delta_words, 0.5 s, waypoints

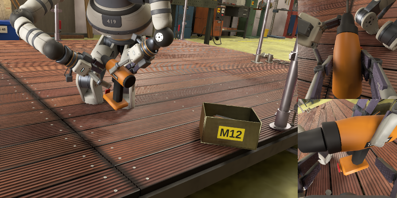R -145 293 1115, 75 49 45, 36 28 -89, 120. L -89 255 1085, -65 66 38, 64 21 74, 60. Camera 502, 3 31 95, 100 -9 0

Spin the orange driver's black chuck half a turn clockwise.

R left 95 up 44 near 43 tipnear 27 cw 14 tipright 6 L left 41 down 34 near 61 tipnear 6 ccw 28 tipleft 10 close 10
